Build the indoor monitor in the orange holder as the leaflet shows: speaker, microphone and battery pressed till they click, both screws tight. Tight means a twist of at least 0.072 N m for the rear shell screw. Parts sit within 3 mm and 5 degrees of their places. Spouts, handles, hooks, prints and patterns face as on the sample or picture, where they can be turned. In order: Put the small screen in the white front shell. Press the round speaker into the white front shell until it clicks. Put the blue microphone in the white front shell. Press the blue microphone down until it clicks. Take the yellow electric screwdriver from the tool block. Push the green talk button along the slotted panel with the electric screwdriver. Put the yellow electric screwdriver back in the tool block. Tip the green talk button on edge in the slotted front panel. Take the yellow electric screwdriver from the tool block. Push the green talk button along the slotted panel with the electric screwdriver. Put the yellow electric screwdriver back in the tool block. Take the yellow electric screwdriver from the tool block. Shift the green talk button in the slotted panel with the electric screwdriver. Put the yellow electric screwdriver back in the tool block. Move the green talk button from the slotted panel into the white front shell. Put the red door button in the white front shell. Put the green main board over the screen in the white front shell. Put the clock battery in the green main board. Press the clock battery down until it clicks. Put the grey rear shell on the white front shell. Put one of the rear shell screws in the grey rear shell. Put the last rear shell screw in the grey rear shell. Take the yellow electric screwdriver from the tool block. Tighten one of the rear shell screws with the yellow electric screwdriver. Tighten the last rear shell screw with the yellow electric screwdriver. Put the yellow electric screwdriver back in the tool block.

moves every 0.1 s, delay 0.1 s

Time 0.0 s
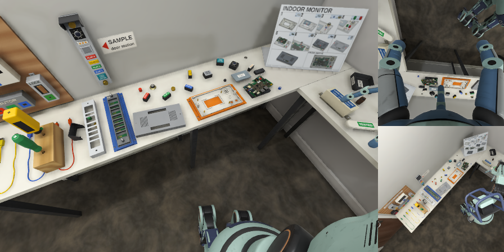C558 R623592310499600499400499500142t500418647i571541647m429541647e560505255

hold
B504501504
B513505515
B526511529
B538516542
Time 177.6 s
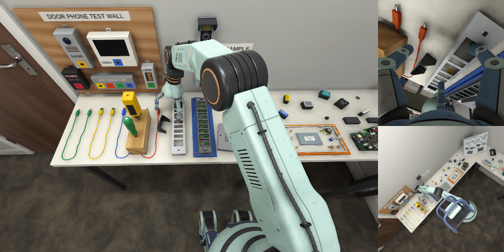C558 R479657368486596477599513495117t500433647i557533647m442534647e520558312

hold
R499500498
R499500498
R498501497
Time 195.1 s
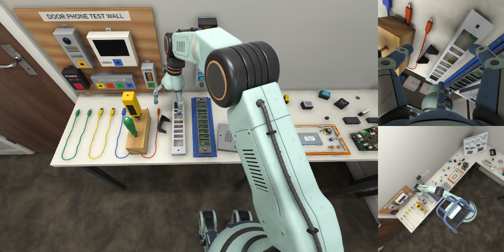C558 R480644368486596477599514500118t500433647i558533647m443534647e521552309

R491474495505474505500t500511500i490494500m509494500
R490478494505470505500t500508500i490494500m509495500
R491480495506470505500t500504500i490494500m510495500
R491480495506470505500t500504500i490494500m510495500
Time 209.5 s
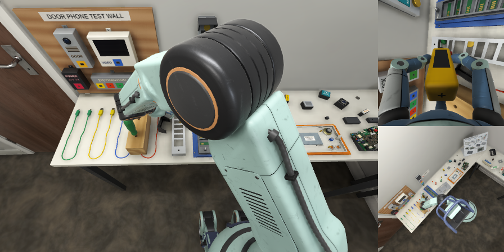C558 R477639360531574560466567434040t500471645i526515646m477513645e507532284

R500500498t501530485
R500498499500500501500t501530485
R500497501499501502500t501530485m522485488
R500494505496502503500t501530485
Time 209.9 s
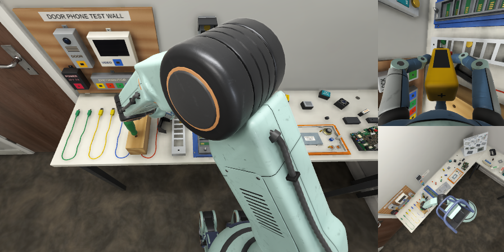C558 R478639360530575559465567434040t500471645i526515646m477513645e508531284

R501491509493502505500t501530484
R503488512491503508500
R505486514488504509500
R506486517487505510500
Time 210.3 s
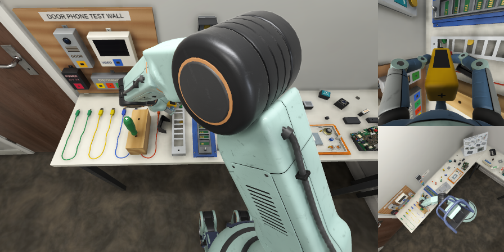C558 R478635364525583549456555429040t500471645i526515646m477513645e513529286

R507488518486506511500
R508489519486506511500t501530485
R509490520486506510500t501530485
R510492520486506509500t501530484m522486488
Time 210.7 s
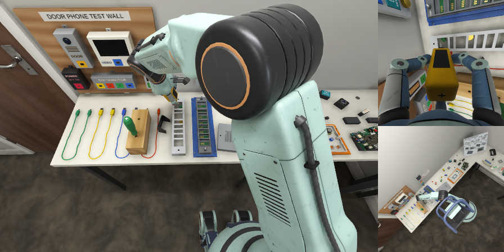C558 R481630371514595529442532425040t500471645i526515646m477513645e518532292

R510494520485506509500
R509496518487505508500t501530485i466471473
R508498515489504507500t501530485
R505499510493503505500t501529485
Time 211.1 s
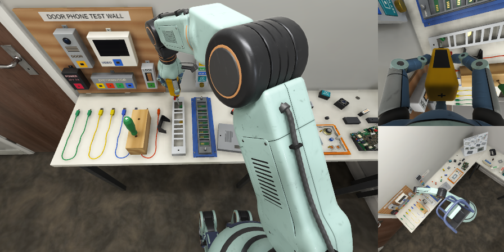C559 R484628378505599509434510425040t500471645i526515646m477513645e521538299

R503500504497501502500
hold
Rt501529485i466471472m521486489
Rt501529485
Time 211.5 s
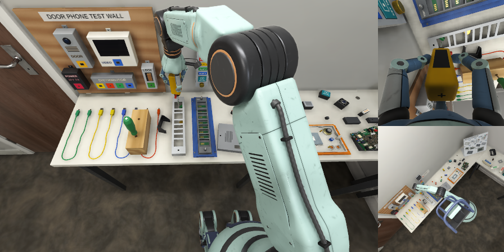C558 R486628380500600503432502427040t500471645i526515646m477513645e522542303

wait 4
R500500501
hold
R500500500t501529485i467471473m521487489
Rt501529485
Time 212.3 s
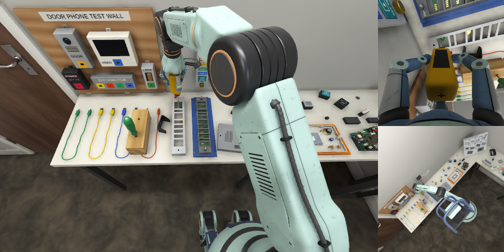C558 R486629381501600503432502427040t500471645i526515645m477513645e522542303

Rt501529485
Rt501529485
R500500498t501529485
R500501496500501501500t501529485
R500501496t501529485m520487490
R500501496t501529485
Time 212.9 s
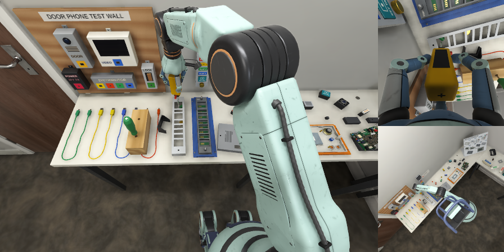C558 R486629380500600503432502427041t500471645i526515645m477513645e522541302

Rt501529485
R501500498t501529485
Rt501529485
R502499499t501529485
